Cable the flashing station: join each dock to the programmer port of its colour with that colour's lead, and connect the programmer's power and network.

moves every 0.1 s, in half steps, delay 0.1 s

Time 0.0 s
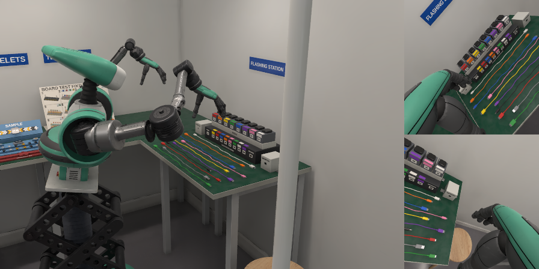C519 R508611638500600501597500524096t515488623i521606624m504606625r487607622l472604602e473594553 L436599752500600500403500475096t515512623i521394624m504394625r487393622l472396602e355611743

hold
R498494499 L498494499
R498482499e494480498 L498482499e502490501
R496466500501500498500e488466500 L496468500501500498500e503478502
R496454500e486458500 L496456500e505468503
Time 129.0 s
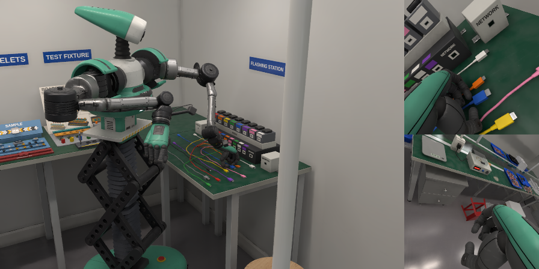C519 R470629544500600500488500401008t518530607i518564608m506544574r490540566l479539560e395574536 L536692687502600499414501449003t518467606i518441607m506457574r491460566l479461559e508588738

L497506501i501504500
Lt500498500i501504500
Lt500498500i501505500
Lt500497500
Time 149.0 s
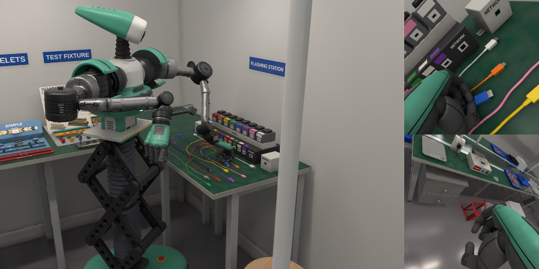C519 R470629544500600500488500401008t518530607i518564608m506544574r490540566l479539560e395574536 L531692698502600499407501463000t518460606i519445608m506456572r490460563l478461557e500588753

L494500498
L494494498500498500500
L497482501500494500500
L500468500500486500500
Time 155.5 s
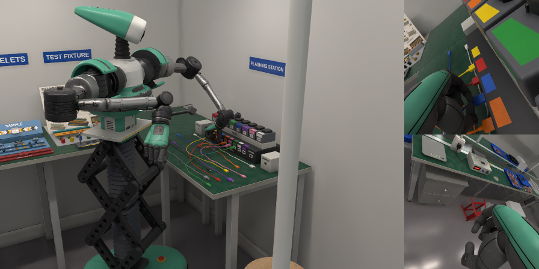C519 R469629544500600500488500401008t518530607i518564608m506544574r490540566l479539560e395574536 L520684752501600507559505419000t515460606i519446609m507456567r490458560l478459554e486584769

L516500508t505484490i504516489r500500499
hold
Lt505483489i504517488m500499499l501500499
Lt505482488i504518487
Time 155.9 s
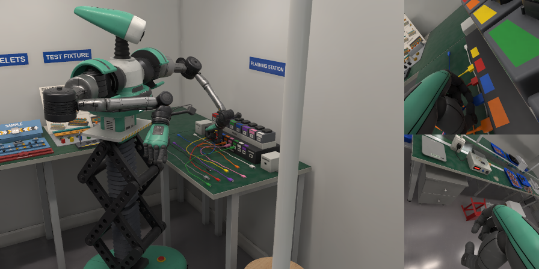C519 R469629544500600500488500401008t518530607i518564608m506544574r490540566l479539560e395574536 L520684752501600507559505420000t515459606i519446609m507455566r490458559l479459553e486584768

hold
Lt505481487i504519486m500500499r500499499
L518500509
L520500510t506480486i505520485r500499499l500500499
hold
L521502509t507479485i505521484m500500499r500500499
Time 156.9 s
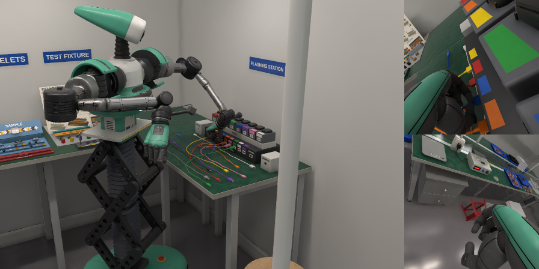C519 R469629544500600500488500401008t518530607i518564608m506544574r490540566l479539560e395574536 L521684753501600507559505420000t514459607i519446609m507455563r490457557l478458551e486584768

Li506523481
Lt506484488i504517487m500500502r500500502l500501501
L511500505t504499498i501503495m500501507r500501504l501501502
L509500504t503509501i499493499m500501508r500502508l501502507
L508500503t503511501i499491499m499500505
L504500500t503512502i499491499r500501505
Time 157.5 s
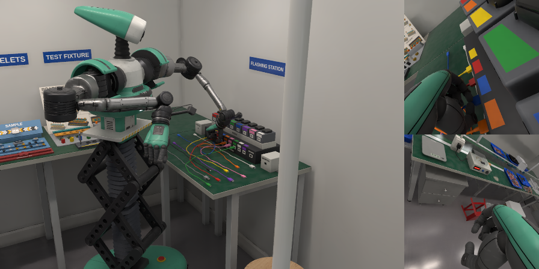C519 R470629544500600500488500401008t518530607i518564608m506544574r490540566l479539560e395574536 L522684752501600507559504419001t516464606i518441608m507456571r490459564l479461557e486584768

L499500502t503509501i499493500m500500502l500500502
L497496498t502506500m500500502
L495492497i500501501m500500502
L490484493500504500500t500501499i500503500m500500502
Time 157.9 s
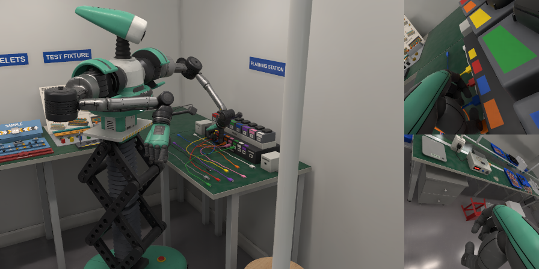C519 R470629544500600500488500401008t518530607i518564608m506544574r490540566l479539560e395574536 L522683752501600506559504419012t519472607i517434607m506456573r490460566l478461559e486584769

L483476489500508500500t499498500
L479472481499518502500t499496500
L477474473499526502500i500501500
L484480461499534502500
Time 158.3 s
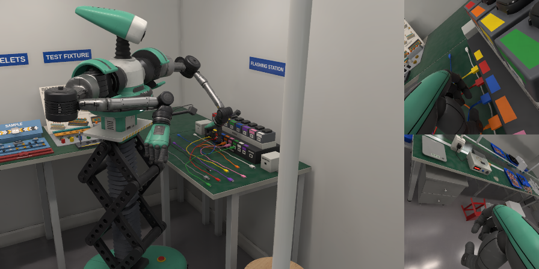C519 R470629544500600500488500401008t518530607i518564608m506544574r490540566l479539560e395574536 L517678749502600506550504413008t518470607i518437608m506457574r490460566l478461559e483582772

L495486452499538502500
L511492445501540503500
L524498441499542502500
L527500439499542502500
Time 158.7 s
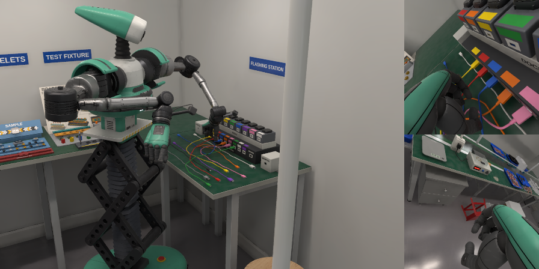C519 R470629544500600500488500401008t518530607i518564608m506544574r490540566l479539560e395574536 L518676740502600505527505404007t518469606i518437608m506457574r490460566l478461559e486583769

L529498440500542500500
L529498440500540500500
L530498439497540501500e533502467
L530500439497540501500e533498467
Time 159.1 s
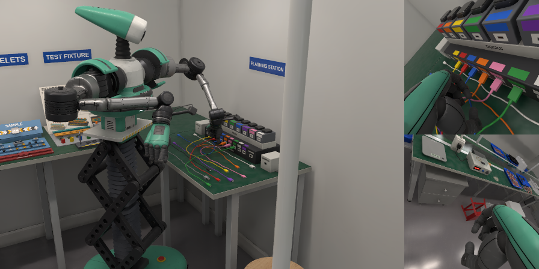C519 R470629544500600500488500401008t518530607i518564608m506544574r490540566l479539560e395574536 L525676726503600504495504400007t518469606i518437608m506457574r490460566l478461559e493584762

L530498439499542502500
L529500440499542502500
L529498440499542502500
L529498440499540502500
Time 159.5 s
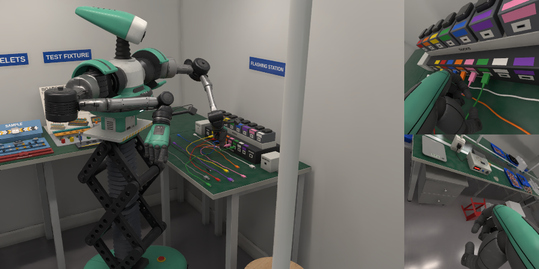C519 R470629544500600500488500401008t518530607i518564608m506544574r490540566l479539560e395574536 L531676713503600503466504406007t518469606i518437608m506457574r490460566l478461559e498584756

L529498440497540501500
L530498439497542501500
L529500440498542499500
L526504445500542500500
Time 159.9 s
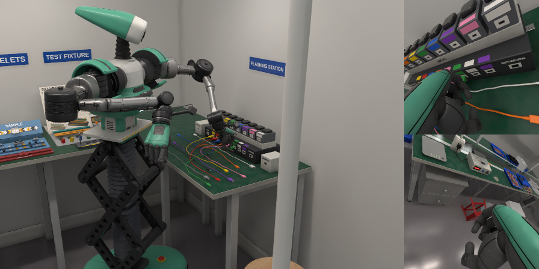C519 R470629544500600500488500401008t518530607i518564608m506544574r490540566l479539560e395574536 L536675702502600502443503418007t518469606i518437608m506457574r490460566l478461559e502585750

L522510455499540502500
L517518466497540501500
L511526479497540501500
L504532491497538501500
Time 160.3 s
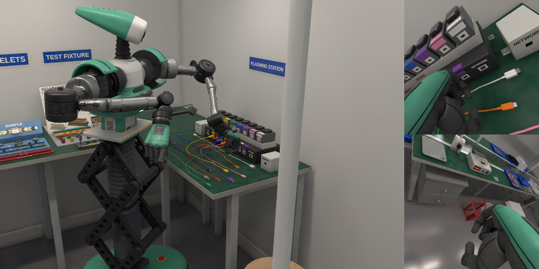C519 R470629544500600500488500401008t518530607i518564608m506544574r490540566l479539560e395574536 L540678693502600501422502437007t518469606i518437608m506457574r490460566l478461559e504585747

L501532498499532502500
L500524500499524502500
L499516502500516500500
L500508500498508499500
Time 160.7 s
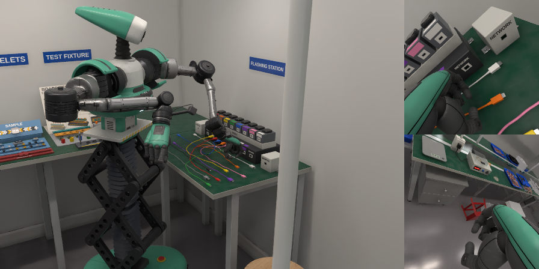C519 R470629544500600500488500401008t518530607i518564608m506544574r490540566l479539560e395574536 L540684693501600500410501456007t518469606i518437608m506457574r490460566l478461559e503586749

hold
hold
hold
L504508493
L507520485500498500500
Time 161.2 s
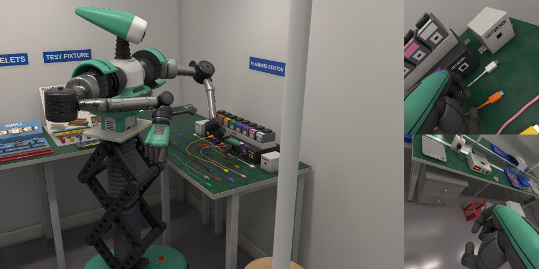C519 R470629544500600500488500401008t518530607i518564608m506544574r490540566l479539560e395574536 L540685692501600499410501457007t518469606i518437608m506457574r490460566l478461559e503587749

L509530479
L509532482500496500500
L506528487
L502518494
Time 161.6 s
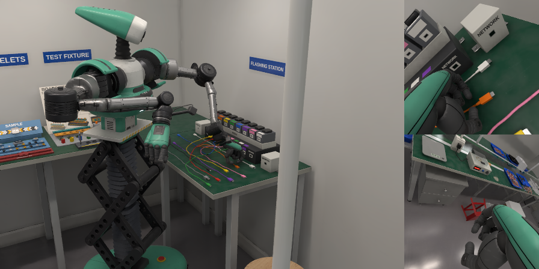C519 R470629544500600500488500401008t518530607i518564608m506544574r490540566l479539560e395574536 L542691689501600500411501455007t518469606i518437608m506457574r490460566l478461559e505590743

L500510500
L499504502t500501500
Lt500498499i500503499m500500499r500500499
Lt500495498i501505498m500500497r500500497l501500498
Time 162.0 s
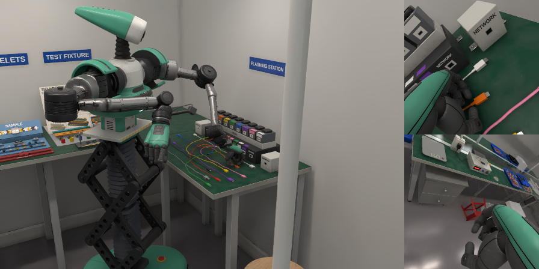C519 R470629544500600500488500401008t518530607i518564608m506544574r490540566l479539560e395574536 L542692688502600499411501455007t518469606i518437607m506457574r490460566l478461559e505591742

Lt501492497i502509497
Lt502485493i503514493m500500497r500500497l501500497
Lt503480489i504518489m500500497r500500497
Li502515490m500500497r500500497l500500498
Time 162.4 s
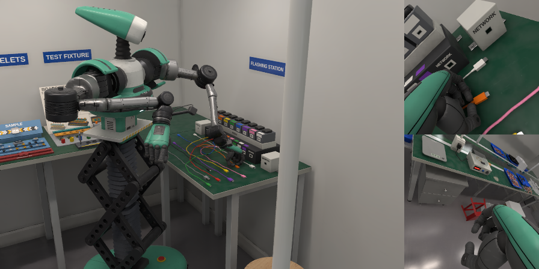C519 R470629544500600500488500401008t518530607i518564608m506544574r490540566l479539560e395574536 L542692688501600500411501455000t519461603i521445604m506456570r490460562l479460556e505591742

Lt502482489i502516490m500500497r500500497l500500498
Li503518489m500500497r500500497l500499498
Lt502482487i504519488m500500497l500499498
Lt502481487i504520487m500500497r500499498l500499498
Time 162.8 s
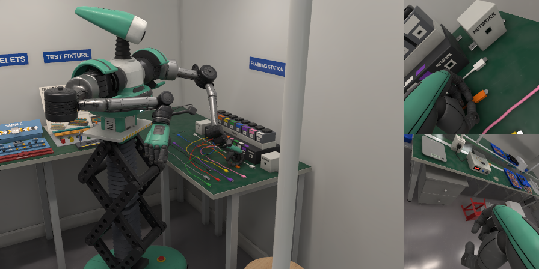C519 R470629544500600500488500401008t518530607i518564608m506544574r490540566l479539560e395574536 L542692688502600499411501455000t519460604i519445606m506456566r490460559l479460553e505591742

hold
Lt503480486i505520486m500499498r500499498l500499498
hold
hold
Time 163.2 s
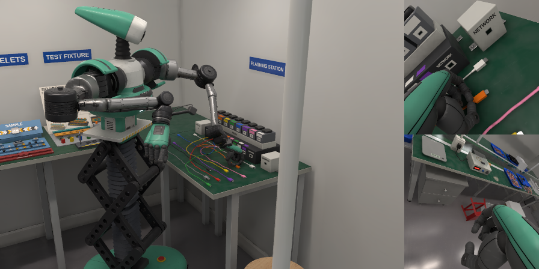C519 R470629544500600500488500401008t518530607i518564608m506544574r490540566l479539560e395574536 L542692688502600499411501455000t518460605i519446607m506456563r490459557l478459551e505591742

L499500502t503479485i505521485r499498499
L499494502e502492497
L499478502500494500500
L499462502500488500500
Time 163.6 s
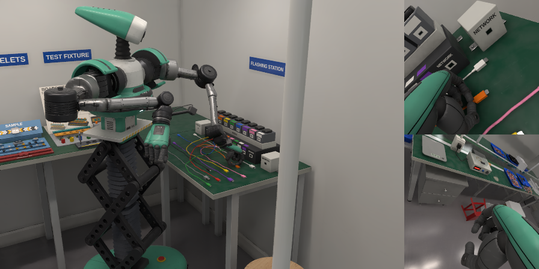C519 R470629544500600500488500401008t518530607i518564608m506544574r490540566l479539560e395574536 L542691689501600500411501455000t518460605i519446608m506455563r490457556l478458551e505589742

L497450505500480500500t503478484i505522483
L494442513501472498500
L485446531501466498500
L480454546498462499500
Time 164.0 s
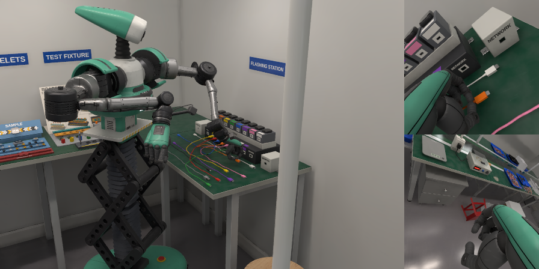C519 R470629544500600500488500401008t518530607i518564608m506544574r490540566l479539560e395574536 L541681690503600500419502441000t518460606i519446608m506455563r490457556l478458551e504586746

L472468563498460499500
L469476570500460500500
L466480575501460498500
L466480575501460498500
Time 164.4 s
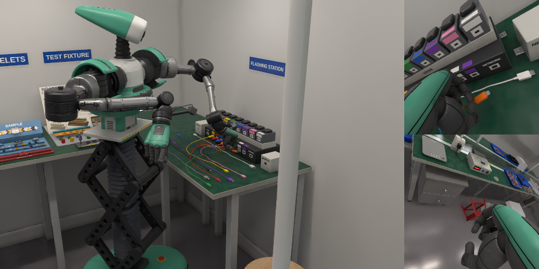C519 R470629544500600500488500401008t518530607i518564608m506544574r490540566l479539560e395574536 L535674705504600499441502419000t518460606i519446608m506455563r490457556l478458551e499584755

L466480575500460500500
L466480575500462500500
L466478575499462497500
L466478575499460497500
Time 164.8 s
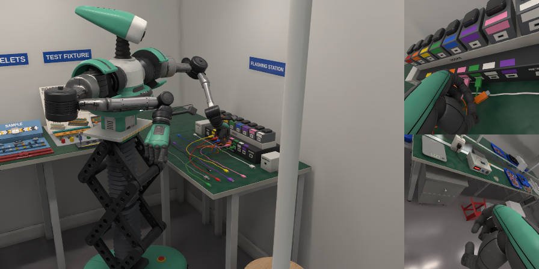C519 R470629544500600500488500401008t518530607i518564608m506544574r490540566l479539560e395574536 L529670719505600500462502407000t518460606i519446608m506455563r490457556l478458551e490582766

L466480575500460500500
L466480575500460500500
L467480577500460500500
L466480575501460498500
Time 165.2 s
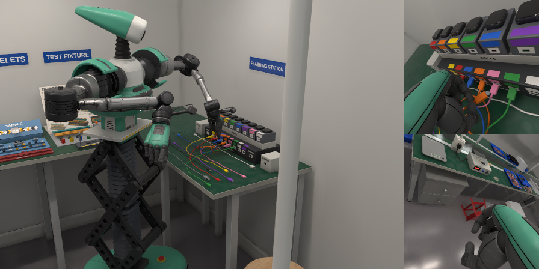C519 R470629544500600500488500401008t518530607i518564608m506544574r490540566l479539560e395574536 L522666734506600500490501400000t518460606i519446608m506455563r490457556l478458551e478579775

L466480575500460500500
L466480575498460499500
L467478574498460499500
L467480574501462498500e429496521
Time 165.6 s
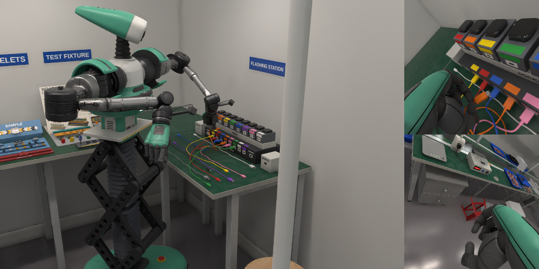C519 R470629544500600500488500401008t518530607i518564608m506544574r490540566l479539560e395574536 L515662752506600501522499402000t518460606i519446608m506455563r490457556l478458551e465577781

L468482575501462498500e433502519
L472486573500464500500
L485492564500470500500
L499502554500478500500
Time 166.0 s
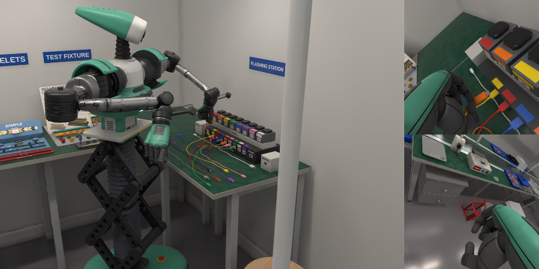C519 R470629544500600500488500401008t518530607i518564608m506544574r490540566l479539560e395574536 L510659765507600502543499410000t518460606i519446608m506455563r490457556l478458551e453577784

L515516543501486498500
L525524531
L526522519500498500500
L518514512
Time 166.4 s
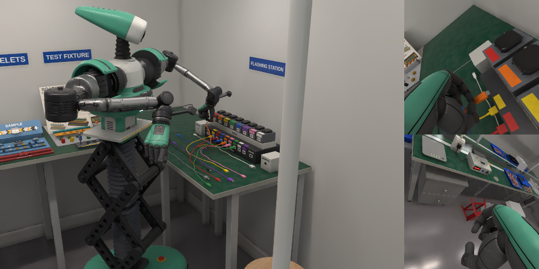C519 R470629544500600500488500401008t518530607i518564608m506544574r490540566l479539560e395574536 L513662773507600503551499414000t518460606i519446608m506455563r490457556l478458551e456577784

L508506505
hold
hold
hold
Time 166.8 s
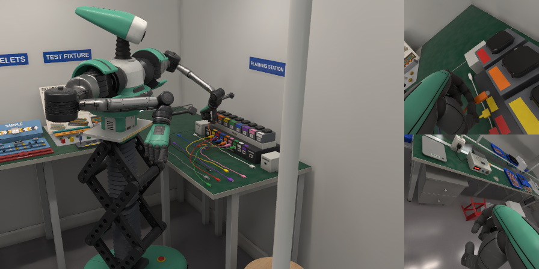C519 R470629544500600500488500401008t518530607i518564608m506544574r490540566l479539560e395574536 L515664774507600503551499414000t518460606i519446608m506455563r490457556l478458551e457577783

L504500500500502500500
L508500503500504500500
L511498505498504499500
L512498508498504499500
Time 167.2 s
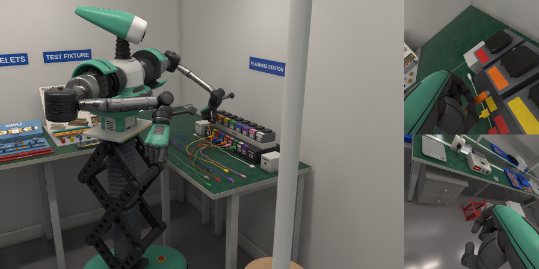C519 R470629544500600500488500401008t518530607i518564608m506544574r490540566l479539560e395574536 L516664774507600502549498413000t518460606i519446608m506455563r490457556l478458551e457577783

L512498508
L512500508
L510500507
L510500507
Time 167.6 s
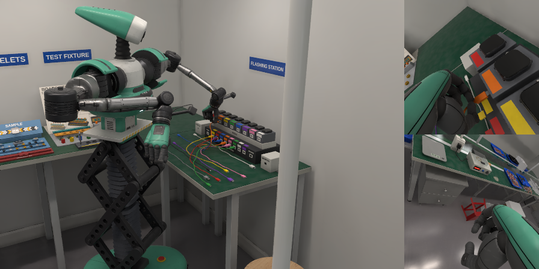C519 R470629544500600500488500401008t518530607i518564608m506544574r490540566l479539560e395574536 L518664776507600502548498412000t518460606i519446608m506455563r490457556l478458551e458577783

L511498505
L515498507
L515500507
L515500507
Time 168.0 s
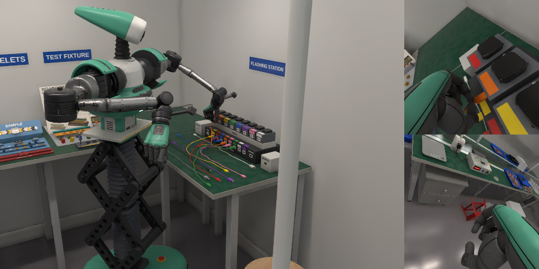C519 R469629544500600500489500401008t518530607i518564608m506544574r490540566l479539560e395574536 L519663776507600502548498413000t517460606i519446609m506455563r490457556l478458551e459577783

hold
L513500506
hold
hold
hold
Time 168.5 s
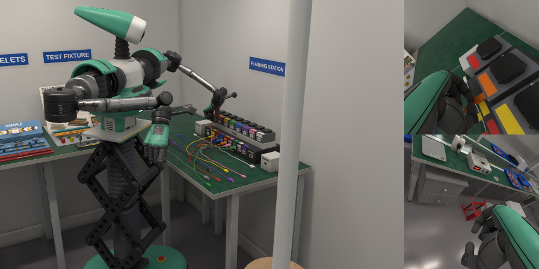C519 R469629544500600500488500401008t518530607i518564608m506544574r490540566l479539560e395574536 L519663776507600502548498413000t517460606i519446609m506455563r490457556l478458551e459577783

hold
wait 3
L517500506
L521500509
L521500509
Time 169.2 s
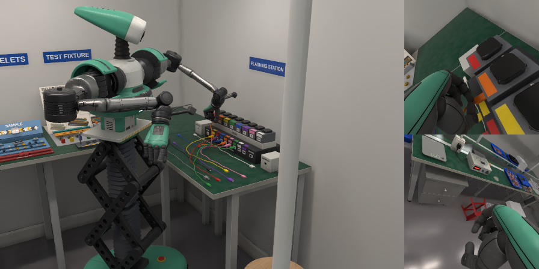C519 R469629544501600500488500401008t518530607i518564608m506544574r490540566l479539560e395574536 L519663777507600502549498413000t516460606i519446609m506455563r490457556l478458551e460577783

L522502507
Lt506477483
hold
hold
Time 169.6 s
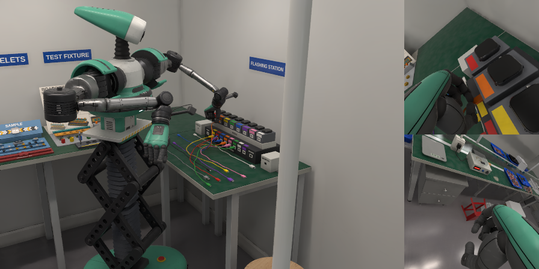C519 R469629544500600500488500401008t518530607i518564608m506544574r490540566l479539560e395574536 L520664777507600502549498413000t516460606i519446609m506455563r490457556l478458551e460577783

L516500505
Lt505477483
Lt504484489i504516487m500500502r500501502l500501501
L514500504t503498497i501502495m500500504r500502506l501502505
L511500502t502509500i499491498m500501509
L509500501t502512502i499490499l501501507
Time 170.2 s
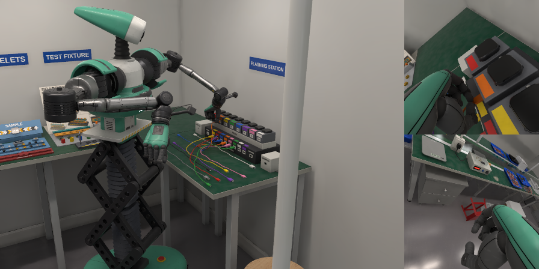C519 R469629544500600500488500401008t518530607i518564608m506544574r490540566l479539560e395574536 L521664777507600502549498413000t517461605i519443607m507456568r490459561l479460555e460577783

L503498499t501513503i499490501r500500502
L500498500t500505501i499493501m500500502r500500502
L496500500499500502500t500500499i500498500m500500502r500500502
L494496498i500502500r500500502
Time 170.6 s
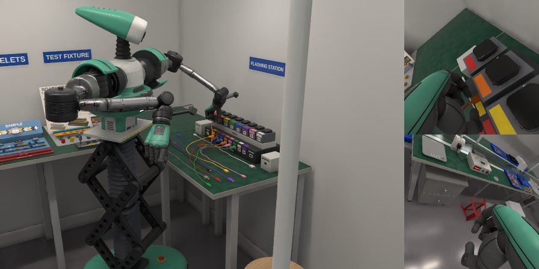C519 R470629544500600500488500401008t518530607i518564608m506544574r490540566l479539560e395574536 L521664777507600502548498413011t518471607i517433608m507457573r490459564l479461559e460577783

L493486496r500500502
L492474495
L487462491e474502507
L482456488e470504507
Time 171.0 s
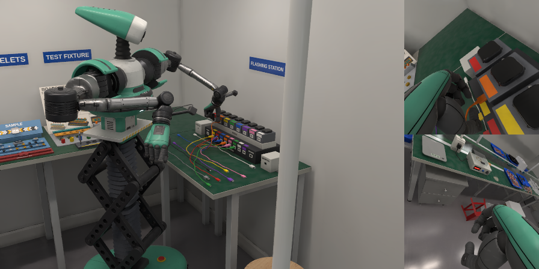C519 R470629544500600500488500401008t518530607i518564608m506544574r490540566l479539560e395574536 L519659776507600502548498413009t518470606i518436608m507457574r490459565l479461560e457577783

L483462489e474502507
L487472491e482500505
L492486495e490500501
hold
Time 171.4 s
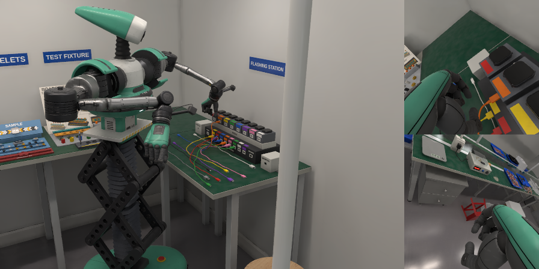C519 R470629544500600500488500401008t518530607i518564608m506544574r490540566l479539560e395574536 L516653774507600502548498413009t518470606i518436608m507457574r490459565l479461560e453577784

hold
hold
L490500493500506500500t499504500i499497500
L479500484500512500500t499509500i499491500
L476502468499522502500t497513502i498486500
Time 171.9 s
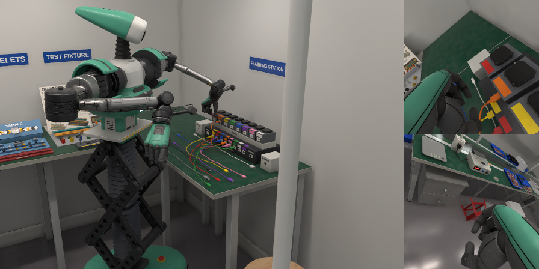C519 R470629544500600500488500401008t518530607i518564608m506544574r490540566l479539560e395574536 L515653773507600501546498411012t517472606i517434608m507457574r490459565l479461560e451577785

L479504451499530502500t497516509i498484509
L496510433498536503500t498515514i498483517
L513514420498538503500t500518515i500483515
L529516414498540503500t502518509i501487507
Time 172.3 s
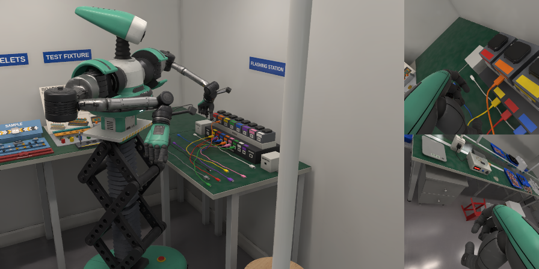C519 R470629544500600500488500401008t518530607i518564608m506544574r490540566l479539560e395574536 L512654762506600499526498404042t515491618i514411622m507457574r490459565l479461560e454576784

L536518411499542502500t502516503i501487500
L539518411499542502500t500510499i500490498
L537518410496540502500t499506499
L539516411496540502500
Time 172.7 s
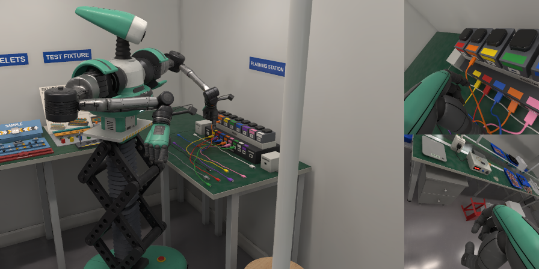C519 R470629544500600500488500401008t518530607i518564608m506544574r490540566l479539560e395574536 L519658744503600498498498400069t516510624i515395624m507457574r490459565l479461560e469578779

L537516412496542502500
L539518411499542502500e574502459
L539518411497540501500e571502453
L540516409497540501500
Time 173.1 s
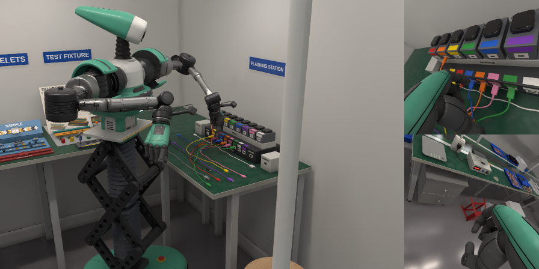C519 R470628544500600500488500401008t518530607i518564608m506544574r490540566l479539560e395574536 L526662725501600496469496405072t515512623i515394623m507457574r490459565l479461560e484579771

L536518411498542503500
L537516410498542503500
L539516411496540502500
L539516411496540502500
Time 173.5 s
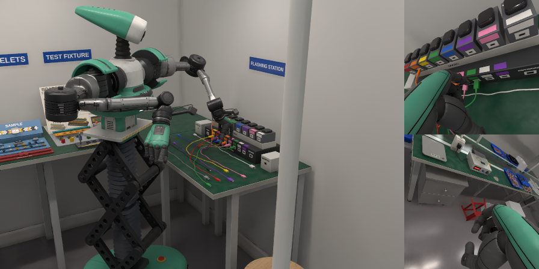C519 R470629544500600500488500401008t518530607i518564608m506544574r490540566l479539560e395574536 L534665707497600495443494418072t515512623i515394623m507457574r490459565l479461560e496581760

L539518411497542501500
L537518412497540501500
L536520418497538501500
L536526437497530501500
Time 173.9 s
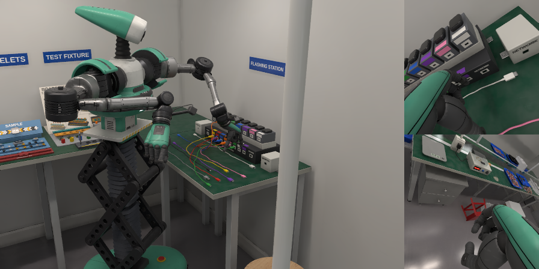C519 R470629544500600500488500401008t518530607i518564608m506544574r490540566l479539560e395574536 L541669688494600495423492437072t515512623i515394623m507457574r490459565l479461560e504583748

L534534458497522501500
L531540485497514501500
L527542503
L518534512
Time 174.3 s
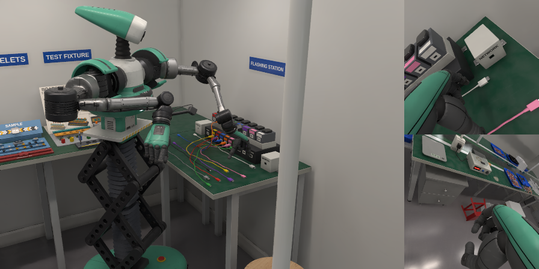C519 R470629544500600500488500401008t518530607i518564608m506544574r490540566l479539560e395574536 L548676681492600495414491449072t515512623i515394623m507457574r490459565l479461560e506586742

L511524509e504504491
L507510504
hold
hold
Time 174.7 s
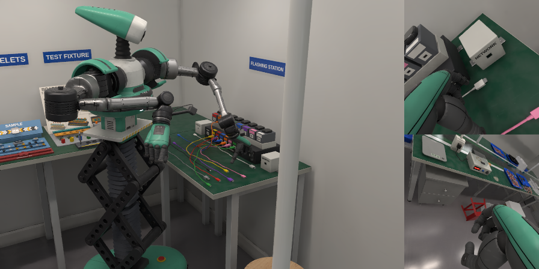C519 R470629544500600500488500401008t518530607i518564608m506544574r490540566l479539560e395574536 L550680682493600494414491449072t515512623i515394623m507457574r490459565l479461560e507586741

hold
hold
hold
L500500500
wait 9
L501506503
L501514506
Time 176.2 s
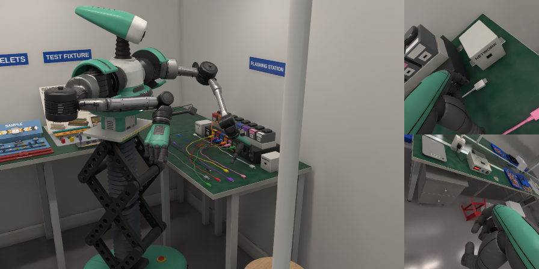C519 R470629544500600500488500401008t518530607i518564608m506544574r490540566l479539560e395574536 L550681683493600494414491449072t515512623i515394623m507457574r490459565l479461560e507586741

L502522508
L503522507
L502520504
L499516502
